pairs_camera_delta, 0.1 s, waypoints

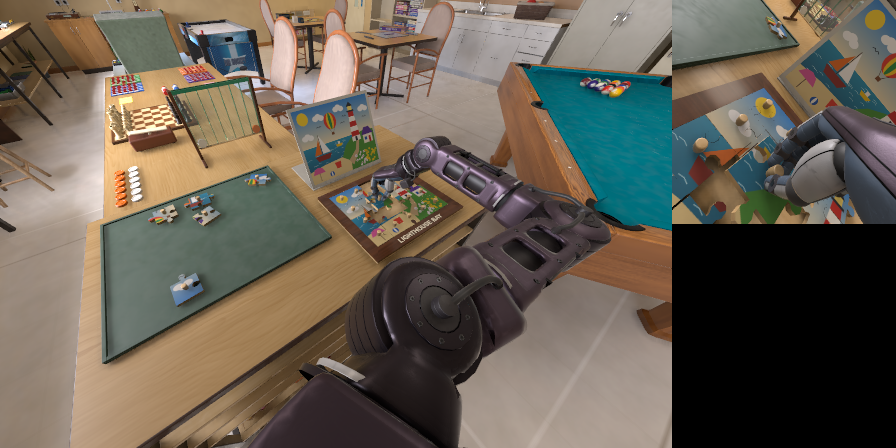R 131 -83 662, -1 67 74, -74 -50 44, 5, tips 13 29 105, 20 48 105, 6 46 106, -9 34 51, -18 33 47. Base. Head -60 48. Camera 509, 0 -67 -74

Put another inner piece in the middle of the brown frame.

position x=+52 y=-6 z=+17 rotation rx=+0.2 ry=+0.2 rz=-0.5 grip=-5 thumb thumb_x=+0 thumb_y=+6 thumb_z=-2 index index_x=-1 index_y=-3 index_z=-1 middle middle_x=+0 middle_y=-3 middle_z=-1 ring ring_x=+1 ring_y=-1 ring_z=+1 little little_x=+0 little_y=+0 little_z=+0 | base forward=+0 left=+0 turn_left=+0.0
